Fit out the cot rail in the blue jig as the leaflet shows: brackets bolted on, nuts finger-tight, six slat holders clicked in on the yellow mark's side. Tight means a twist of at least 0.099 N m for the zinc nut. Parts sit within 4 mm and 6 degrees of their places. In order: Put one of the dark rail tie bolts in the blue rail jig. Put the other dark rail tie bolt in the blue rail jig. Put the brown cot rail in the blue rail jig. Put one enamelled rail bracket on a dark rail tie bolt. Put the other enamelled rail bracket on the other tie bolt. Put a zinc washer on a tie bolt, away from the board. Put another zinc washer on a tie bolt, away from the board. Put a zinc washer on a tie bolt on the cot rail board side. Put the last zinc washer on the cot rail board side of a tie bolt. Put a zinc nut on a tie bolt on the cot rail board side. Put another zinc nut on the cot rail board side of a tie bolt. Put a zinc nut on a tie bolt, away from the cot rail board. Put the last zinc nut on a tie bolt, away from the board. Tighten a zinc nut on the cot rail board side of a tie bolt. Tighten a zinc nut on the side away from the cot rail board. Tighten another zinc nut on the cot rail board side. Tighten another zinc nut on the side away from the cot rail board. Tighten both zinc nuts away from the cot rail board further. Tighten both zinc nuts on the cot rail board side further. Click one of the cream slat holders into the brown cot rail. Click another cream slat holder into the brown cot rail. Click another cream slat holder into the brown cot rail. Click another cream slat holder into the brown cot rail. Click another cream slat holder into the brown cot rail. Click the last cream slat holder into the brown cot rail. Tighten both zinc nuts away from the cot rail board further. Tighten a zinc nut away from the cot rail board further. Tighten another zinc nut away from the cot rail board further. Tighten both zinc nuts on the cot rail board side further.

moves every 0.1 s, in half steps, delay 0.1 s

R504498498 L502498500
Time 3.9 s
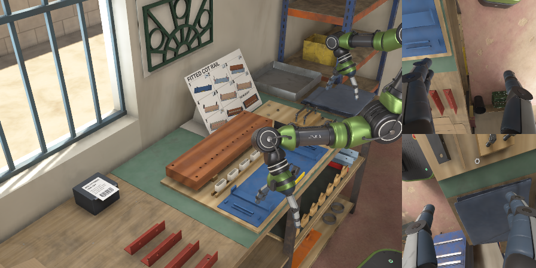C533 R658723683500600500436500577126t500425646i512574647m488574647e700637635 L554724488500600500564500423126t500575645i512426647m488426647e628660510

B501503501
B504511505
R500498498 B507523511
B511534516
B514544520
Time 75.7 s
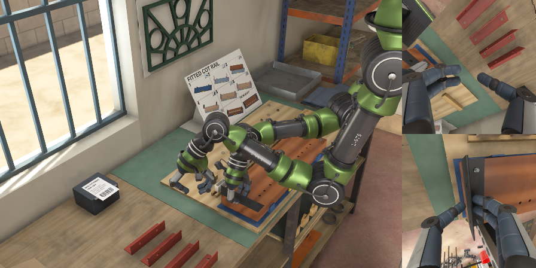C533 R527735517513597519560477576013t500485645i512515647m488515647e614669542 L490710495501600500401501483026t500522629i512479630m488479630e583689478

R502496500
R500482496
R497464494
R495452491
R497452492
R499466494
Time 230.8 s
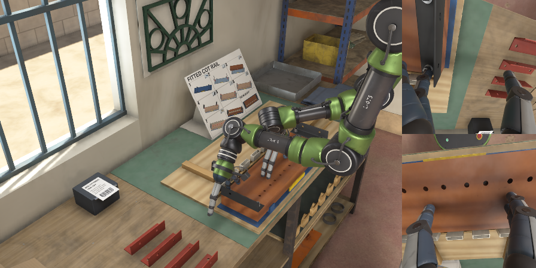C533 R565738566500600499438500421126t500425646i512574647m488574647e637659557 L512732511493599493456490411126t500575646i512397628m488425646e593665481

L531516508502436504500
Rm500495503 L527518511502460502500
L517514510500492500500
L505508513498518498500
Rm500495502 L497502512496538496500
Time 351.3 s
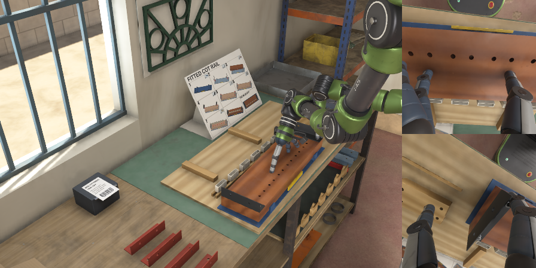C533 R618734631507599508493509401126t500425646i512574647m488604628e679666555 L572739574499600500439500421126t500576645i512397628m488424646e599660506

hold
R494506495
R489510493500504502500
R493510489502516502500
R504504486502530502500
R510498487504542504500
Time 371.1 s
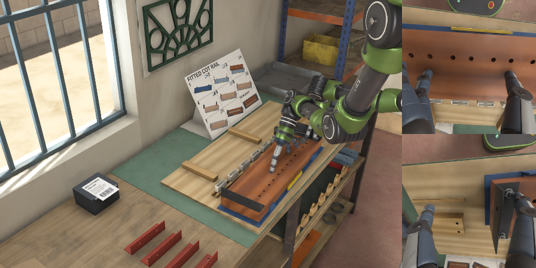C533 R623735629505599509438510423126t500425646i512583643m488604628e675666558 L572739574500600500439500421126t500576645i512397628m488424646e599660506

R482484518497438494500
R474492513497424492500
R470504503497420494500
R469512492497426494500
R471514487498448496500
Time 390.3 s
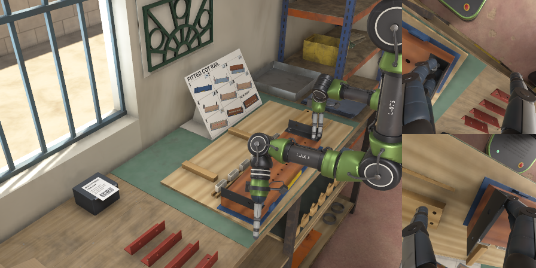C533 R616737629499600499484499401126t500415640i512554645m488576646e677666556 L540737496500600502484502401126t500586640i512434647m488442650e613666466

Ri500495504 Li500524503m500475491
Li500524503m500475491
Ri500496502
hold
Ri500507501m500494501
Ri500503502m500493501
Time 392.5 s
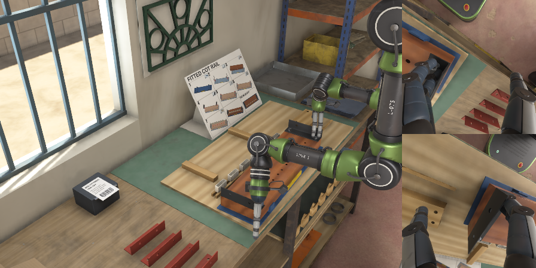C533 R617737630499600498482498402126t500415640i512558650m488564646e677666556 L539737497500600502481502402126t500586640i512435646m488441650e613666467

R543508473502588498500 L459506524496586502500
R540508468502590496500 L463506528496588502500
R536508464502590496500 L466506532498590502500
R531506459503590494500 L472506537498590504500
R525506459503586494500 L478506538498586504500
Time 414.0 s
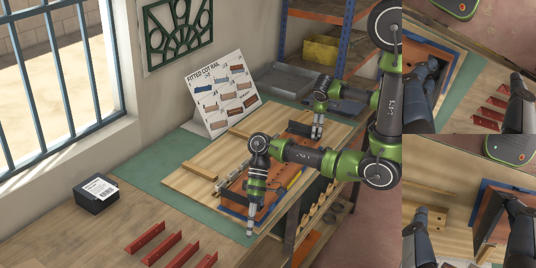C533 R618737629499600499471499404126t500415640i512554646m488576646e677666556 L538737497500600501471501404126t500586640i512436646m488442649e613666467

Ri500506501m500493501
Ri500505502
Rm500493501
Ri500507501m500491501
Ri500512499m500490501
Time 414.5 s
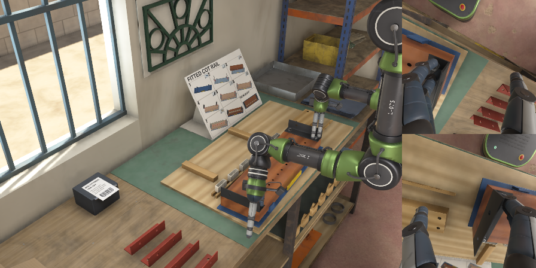C533 R618737629499600499471498404126t500415640i512554648m488570647e677666556 L538737497500600501471502404126t500586640i512436646m488442649e613666467

Ri500517497m500489501
Ri500522495m500486502
Ri500526493m500483502
Ri500526492m500481501 Lm500486497
Rm500482501 Lm500483496
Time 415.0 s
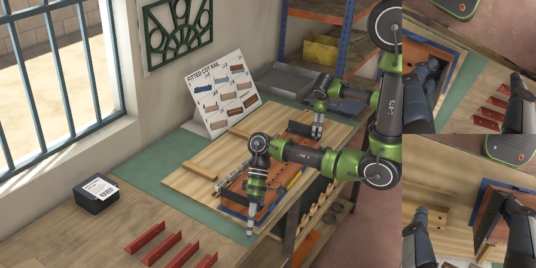C533 R618737629499600499471498404125t500415640i512557649m488556648e677666556 L538737497500600501471501404126t500586640i512437646m488442649e613666467

Ri500525492m500493499 Lm500478493
Ri500525491m500499498 Lm500474492
Ri500525491m500502497 Lm500474492
Ri500521491m500507497
R506502497502514498500i500504500m500512498 L494508501496514502500
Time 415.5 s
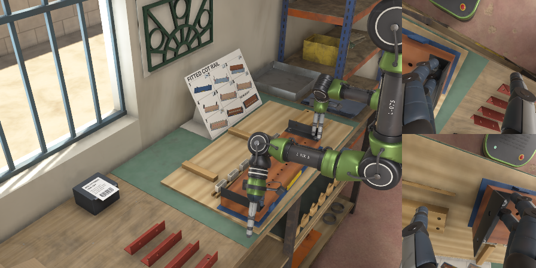C533 R618737628499600499471499404126t500415640i512581641m488548645e677666556 L538737497500600502471502404126t500586640i512437647m488443650e613666467

R519502492502538498500i500494505m500514500 L483506508496538502500
R530500485500560498500i500489506m500507501 L472506515496558502500
R535500478500572498500i500490505m500502503 L467506520496570502500
R535502472500574498500m500498504 L469508525496576502500
R534502470500574498500m500494504 L471508529498578504500
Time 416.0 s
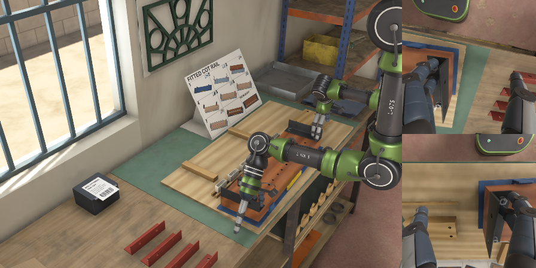C533 R622737626499600500441499419126t500415640i512576645m488557646e676666556 L533737500501600501442502419126t500586640i512437647m488443650e613666466

R532504465498574498500m500490503 L474508531498578504500
R528506463498576498500m500487501 L478506534498576504500
R524504466498564496500m500486500 L484504530498564504500m500479494
R517500476498544496500m500489499 L491502523498546504500m500474491
R512498485498524496500m500493498 L499500512
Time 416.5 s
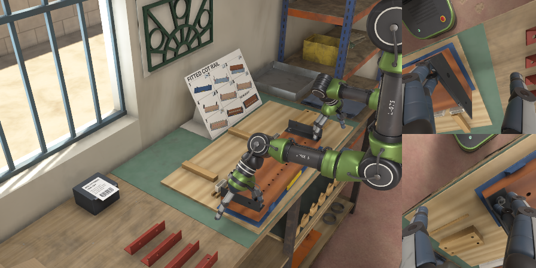C533 R628737620498600500409498460126t500415640i512574646m488552648e676666556 L527737506502600501409502459126t500586640i512443648m488442650e613666466

Rm500496497 L503500506498512504500i500518501m500474491
Rm500496497 Li500517501m500482492
Li500516501m500500501
Rm500494500 Li500515500m500509504
Rm500493502 Lm500513506
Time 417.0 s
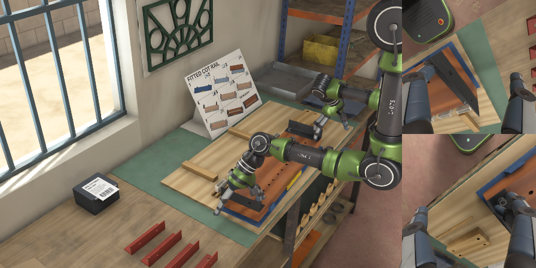C533 R629737619499600499406499466126t500415640i512574646m488554644e676666556 L528736508501600500406501466126t500586640i512450649m488415641e614666466

R500498500m500492504 L496500496500500502500
R500490502500494500500m500490505 L499494492500496502500
R499484508502486500500m500490505 L501484488500486502500m500502501
R494478517502468500500 L506478479498468502500
R489476527502448500500m500491501 L512474469498450502500
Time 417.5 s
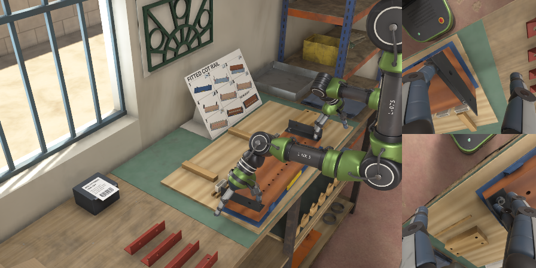C533 R628735619499600499408499461126t500415640i512574646m488552649e676666556 L528735507501600501408501461126t500586640i512450649m488426646e614666466

R482478532502432500500m500493498 L520478462498434502500
R476484534502424500500m500502496 L527484461498426500500
R472490531502424500500m500509494 L530490463498426500500
R473494525502432500500m500509494 L528496469498432500500
R482498516502454500500m500505497 L519498478498454500500
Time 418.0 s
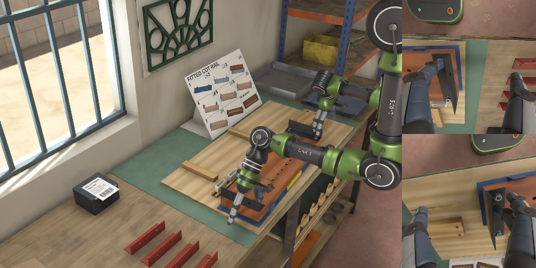C533 R623732626500600499437499422126t500415640i512574646m488554646e677666556 L532732501500600500437500422126t500586640i512452649m488427646e614666466

Rm500498501
Rm500495503
L503500494
L503500494500500500500
hold
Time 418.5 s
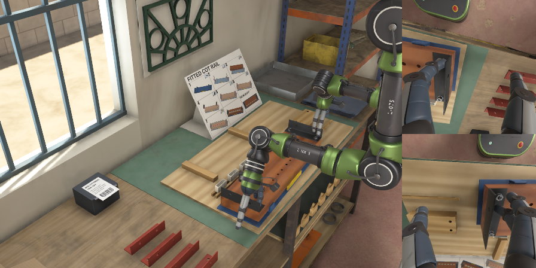C533 R622732627500600500450500414126t500415640i512574646m488554646e677666555 L534732499500600500450500413126t500586640i512453649m488427646e614666466

hold
Li500487500m500507501
Li500489501
Li500488500m500507501
L500498498i500488499m500507500
Li500488498m500507500
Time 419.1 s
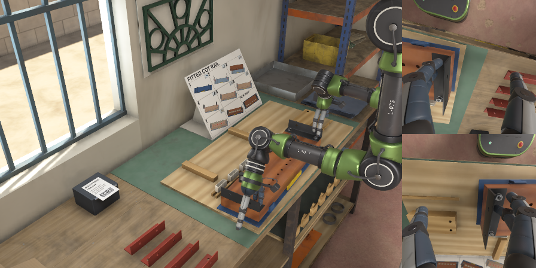C533 R622732627500600500449500414126t500415640i512574646m488553646e677666555 L534732499500600500450500413126t500586640i512443649m488434648e614666466

Li500488498m500507499
Li500489498m500507499
Li500491498m500506499
hold
Li500498499
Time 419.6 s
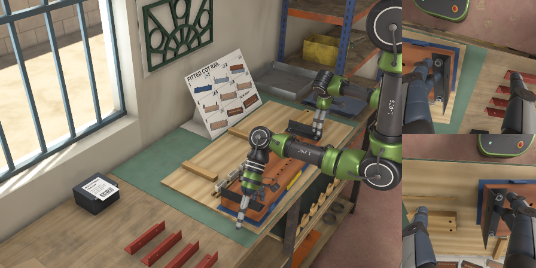C533 R622732627500600500449500414126t500415640i512574646m488553646e677666555 L534732499500600500450500413126t500586640i512426647m488444647e614666466

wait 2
Ri500493501m500505502
Ri500492501m500506501
Ri500492501m500507501
Ri500492500m500508500
Ri500492500m500508500
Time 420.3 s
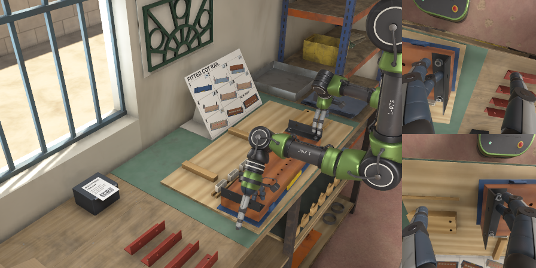C533 R622732627500600500449500414126t500415640i512566647m488559648e677666555 L534732499500600500450500413126t500586640i512424646m488446647e614666466

Ri500492500m500508500
Ri500493499m500508499
Rm500508499
Rm500508498
Ri500499500
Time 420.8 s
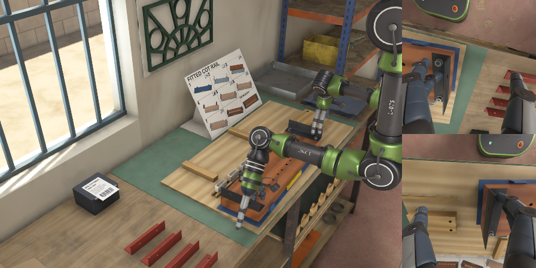C533 R622732627500600500449500414126t500415640i512555646m488572647e677666555 L534732499500600500450500413126t500586640i512424646m488446647e614666466

hold
Rm500501500
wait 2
R496502500500490500500 L508504497500490500500
R490504503500478500500 L513510493500478500500
R483508504498464500500 L519516492500468500500
R479510508500456500500 L519518492500466500500
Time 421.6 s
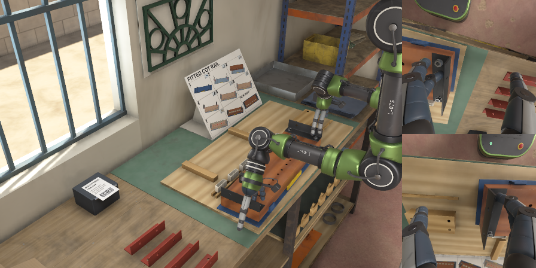C533 R621733627500600500454500411126t500415640i512554647m488576646e677666555 L535733499500600500454500411126t500586640i512424646m488446647e614666466

R479512508500456500500 L515522494500474500500
R481512508500460502500 L509524495500484500500
R487516505500472502500 L504518496
R494520501500484502500
R498516500 Lm500500501
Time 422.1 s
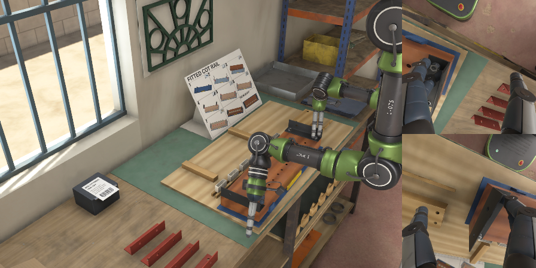C533 R617735629500600499481499402126t500415640i512555647m488576646e677666555 L538737498500600500470500405126t500586640i512424646m488446646e613666466

Ri500499500
hold
R500502498502500500500i500498501 Lm500500502
Ri500497501
Lm500501501
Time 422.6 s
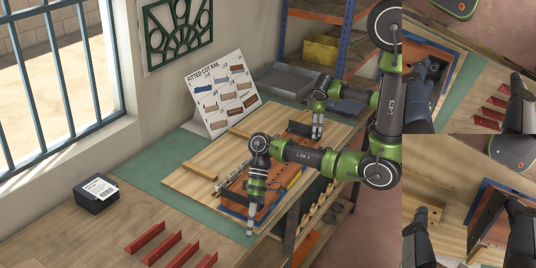C533 R616737629500600499484499401126t500415640i512555646m488576646e677666556 L538737497500600501470501405126t500586640i512424646m488446647e613666466

Ri500496501 Li500505500m500496502
Li500507501m500497502
Li500508501m500498502
Ri500496501 Li500511502m500496502
Li500513502m500493500
Li500516503m500490499
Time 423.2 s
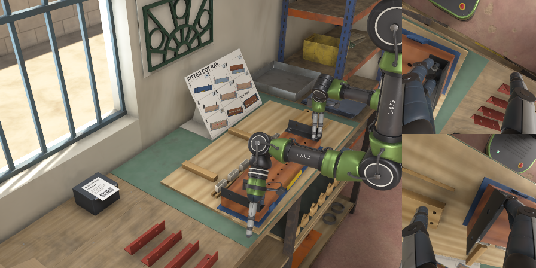C533 R616737629499600499484499401126t500415640i512554647m488576646e677666556 L538737497500600502470501405126t500586640i512430646m488445649e613666466

Ri500497501 Li500518503m500484497
L502508500496500500500i500520502m500479494
Ri500497500 Li500520502m500475492
R500504502i500498500 Li500516500m500474491
Li500510499m500475491
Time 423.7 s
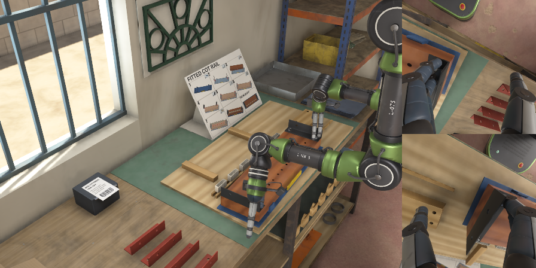C533 R616737629500600499484499401126t500415640i512553647m488576646e677666556 L537737497500600502471502404124t500586640i512446648m488442649e613666466

Ri500499500 Li500506498m500486495
Li500502497m500500502
R500502498i500497501 Li500499497m500507505
Ri500508501m500495501 Li500495498m500511506
Ri500504502m500494501 Li500492500
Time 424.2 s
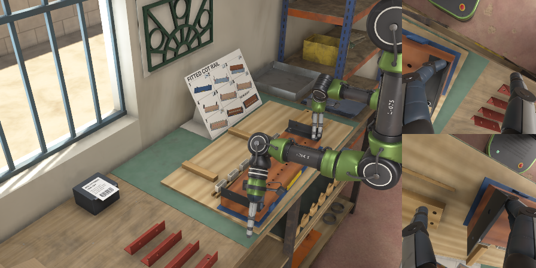C533 R616737629500600499484499401126t500415640i512556646m488576646e677666556 L538737498500600501471501404126t500586640i512451645m488419643e613666467

Ri500503502m500494501 Li500493502m500505502
Ri500505501m500493501 Li500498503m500505501
Ri500508500m500492501 Li500502504m500506502
Ri500512499m500492501 Li500504504m500507501
Ri500516497m500490501 Li500506504m500505501
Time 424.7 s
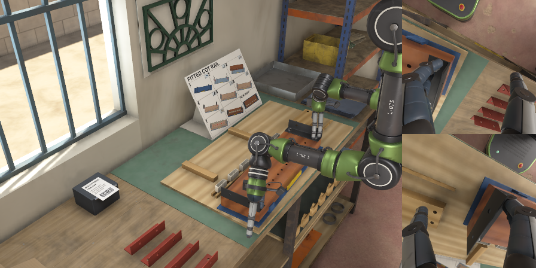C533 R616737629500600498485498401126t500415640i512556649m488570646e677666556 L538737498500600501470501405126t500586640i512446646m488428647e613666467

Ri500521495m500487502 Li500507502m500504501
Ri500525492m500483503 Li500507500m500501501
Ri500525492m500479503 Li500505498m500499501
Ri500525491m500476503 Li500500497m500498501
Ri500525491m500474503 Li500499496m500497500
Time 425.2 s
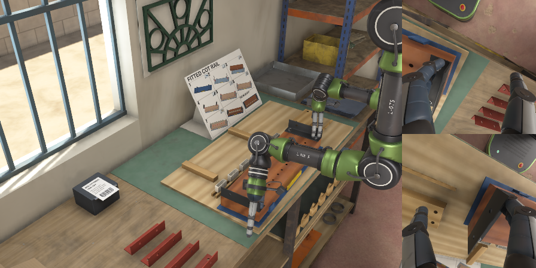C533 R616737630499600498485498401126t500415640i512559649m488564646e677666556 L538737498501600501470501405126t500586640i512448648m488429648e613666467

Li500500496
Li500502498m500499499
Li500501501m500499498
R509506493502518498500 L494500501498514500500i500500503m500497497
R523506489502544498500 L481500508500538500500
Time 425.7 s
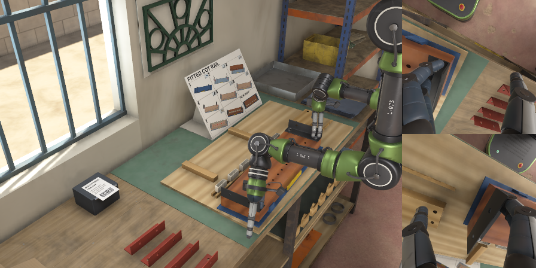C533 R616737630499600498485498401126t500415640i512557649m488563647e677666556 L538737497500600501470501405126t500586640i512448644m488426647e613666467

R536506482502570498500 L470500513500558500500i500500503m500500499
R541506476504584496500 L466502518500570502500i500500503m500502501
R542506470502590496500 L465502522500574502500i500500503m500503502
R538504464502590496500 L469504527500576502500i500502503
R533506459502590496500i500514498m500481502 L470504531500576502500i500505501
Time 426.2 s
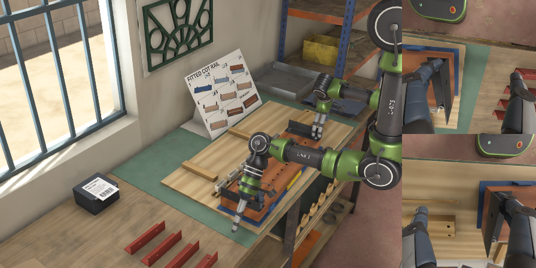C533 R623737627498600498444498417125t500415640i512557649m488557648e677666556 L533737500501600501437501423126t500586640i512445648m488426646e613666466

R529504459503590494500i500507499m500486501 L474504533500576504500i500509500
R526504465501576494500i500498503 L481502530500564504500i500508499
R521500474501552494500i500498502 L487498523499544506500i500509499m500502501
R514500485499528494500i500496501 L494496513500524504500i500510499m500503502
R511500493498514496500i500496501 Li500510499m500504502
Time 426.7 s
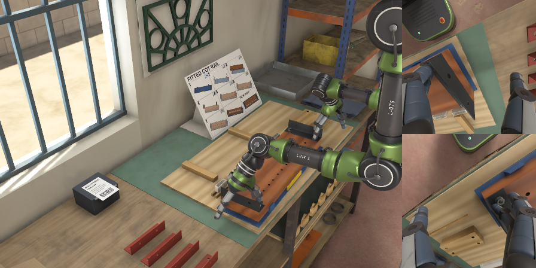C533 R628737619498600500408498461126t500415640i512576645m488551649e676666556 L528737507502600500408502462126t500586640i512445647m488426647e614666466

L500496500i500512499m500504502
Li500512499
Li500512500m500503500
Li500512501m500501499
R506500501502500498500 L498496498i500511502m500500498
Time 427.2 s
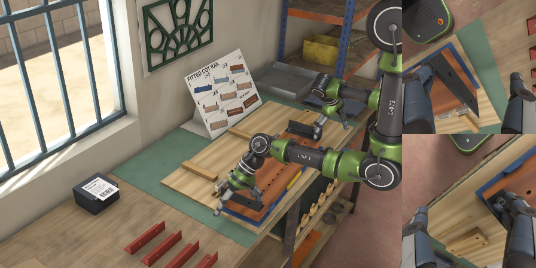C533 R628736619499600499406498466126t500415640i512572646m488551649e676666556 L528737508501600500406501466126t500586640i512448646m488429648e614666466

R504492502502496498500 L499488494500496502500i500511503m500498498
R503484506500486498500 L501482490500486502500i500511503m500496498
R498478518500468498500 L506476481500468502500i500510503m500496500
R491476527502450500500 L513474471500448500500i500510501m500499501
R484478534502434500500 L522478464500432500500i500510499
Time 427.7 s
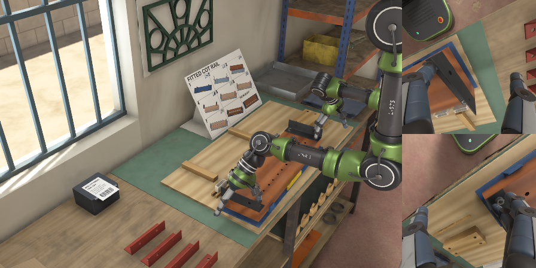C533 R628735619500600499409499458126t500415640i512572646m488550649e676666556 L528735507500600500409500459126t500586640i512448648m488426646e615666466

R478484536502426500500 L528484463498424498500i500504497
R474490533502426500500 L530492465498426498500i500499496
R475494529502434500500 L527496471498432500500i500497495m500501500
R482496520502454502500 L520498482498454500500i500495496
Li500496499
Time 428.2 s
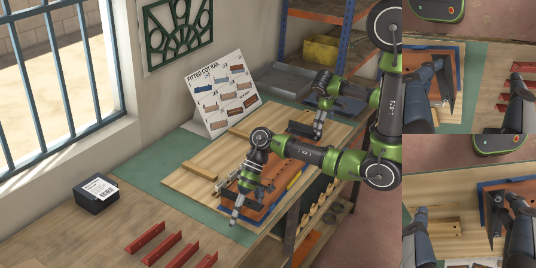C533 R623732626500600499441499419126t500415640i512572646m488547650e677666556 L533732500500600501441500420126t500586640i512449645m488427647e614666466

Li500499502
L504498498500498500500i500501503m500499500
hold
Lm500499500
Li500497502m500505500
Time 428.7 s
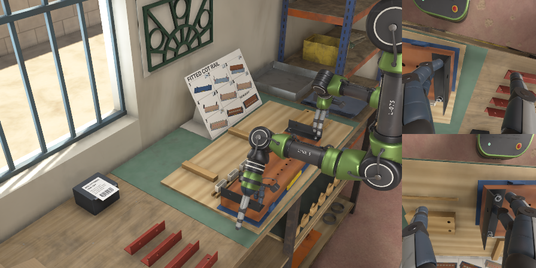C533 R621732627500600499450499413126t500415640i512572646m488547650e677666555 L534732499500600500449500414126t500586640i512446646m488427647e614666466

Li500495502
Li500494501m500505500
Li500493501m500507500
Li500492500m500508500
Li500492500m500508500
Li500492499m500508500
Li500492499m500507500
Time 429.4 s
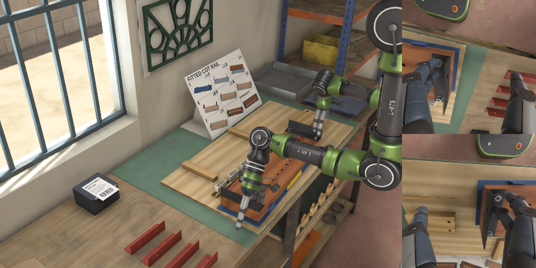C533 R621732627499600499450499413126t500415640i512572646m488547650e677666555 L534732499500600500449500414126t500586640i512435648m488439647e614666466

Li500492498
Li500494499
hold
hold
Ri500492501m500513500
Rm500511500
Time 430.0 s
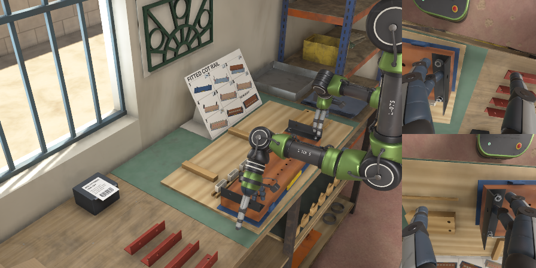C533 R621732627499600499450499413126t500415640i512572646m488547650e677666555 L534732499500600500449500414126t500586640i512424646m488446647e614666466

Ri500492501m500512500
Ri500492500m500513498
Ri500492500m500513498
Ri500492499m500513497
Ri500494499m500512497
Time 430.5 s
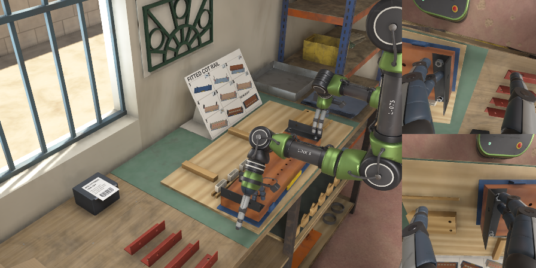C533 R622732627499600499450499414126t500415640i512560647m488564649e677666555 L534732499500600500449500414126t500586640i512424646m488446647e614666466

hold
hold
R498510502502492500500 L506502497500490500500
R494520503502484498500 L513506495500478500500
R494528503502484498500 L519510492500464500500
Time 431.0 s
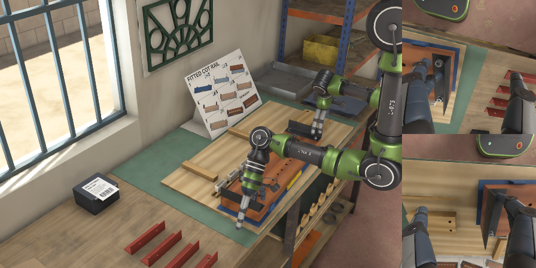C533 R622732627500600499450499413126t500415640i512554646m488576646e677666555 L534732499500600500450500413126t500586640i512424646m488446647e614666466

R494528501 L523512491500456500500
R498522500500494500500 L523512491500456498500
L521512490500460498500
Ri500501501 L515516494500472500500
L508520497500484500500
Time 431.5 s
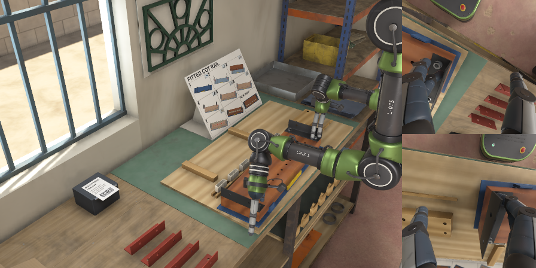C533 R620737628500600500458500409126t500415640i512554646m488576646e677666556 L539735497500600500477500403126t500586640i512424646m488446647e613666466

R502504498502502500500i500502502 L504518498m500501499
Ri500502502 Lm500502499
Lm500502499
Ri500503501 Lm500503500
hold
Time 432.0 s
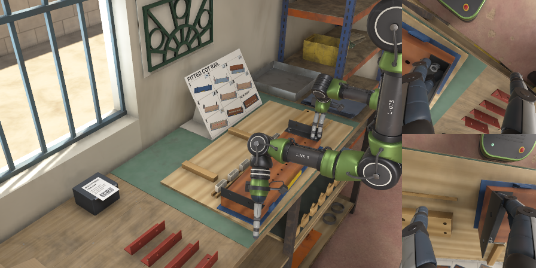C533 R620737628500600499458499409126t500415640i512554648m488576646e676666556 L540737497500600501484501401126t500586640i512424646m488445646e613666467

Ri500503500 Lm500504502
Ri500504499 Li500503500m500497502
Ri500504498 Li500505501m500500503
Ri500504497 Li500506501m500500503
Ri500504497 Li500507501m500499503
Ri500504498 Li500507501m500496502
